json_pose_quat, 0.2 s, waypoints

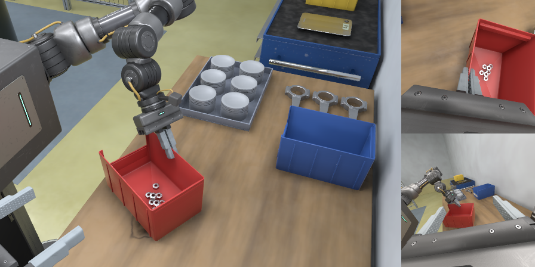R 453 -215 1229, 32 94 -7, 95 -32 6, 110. L 471 170 1011, 48 -29 -83, -50 -86 1, 3. Camera 759 -448 1671, -25 71 -66, 94 34 2
{"right": {"position": [0.453, -0.215, 1.229], "rotation": [0.380, -0.582, -0.443, -0.567], "gripper": 0.110}, "left": {"position": [0.471, 0.170, 1.011], "rotation": [0.082, 0.923, -0.248, 0.282], "gripper": 0.003}}

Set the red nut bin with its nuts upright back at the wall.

{"right": {"position": [0.453, -0.215, 1.230]}, "left": {"position": [0.480, 0.174, 1.041], "rotation": [0.078, 0.922, -0.250, 0.284], "gripper": 0.000}}
